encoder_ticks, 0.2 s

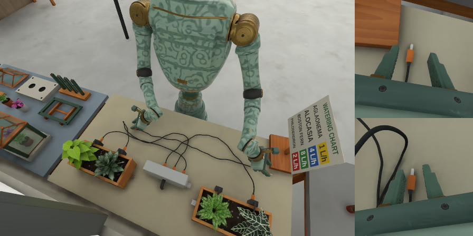R joints 17 5 -41 82 19 -135 -25, 406 -220 36, 21 -70 -68, -95 -30 1, 30. L joints 10 25 1 83 14 -105 -60, 394 547 59, 4 69 -72, 100 -2 3, 49. Torso joints 474. Base. Camera 766 260 902, -49 -24 -84, -38 92 -4
2239,2109,1583,2982,2262,518,1767,30,2158,2332,2057,2997,2210,854,1362,49,474,0,0,2048

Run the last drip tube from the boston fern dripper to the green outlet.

2269,2101,1578,2944,2264,540,1758,30,2157,2332,2057,2998,2211,854,1362,49,474,0,0,2048
